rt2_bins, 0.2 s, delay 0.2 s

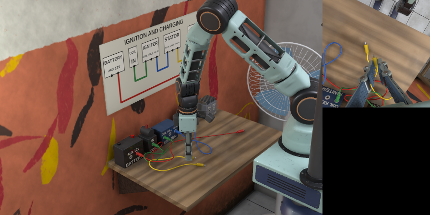R 444 55 68, 0 0 -100, -64 77 0, 10. Base. Camera -481 1093 986, 63 -62 -46, -72 -70 -5

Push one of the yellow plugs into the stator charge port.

0 140 95 128 128 128 203 255 128 128 128
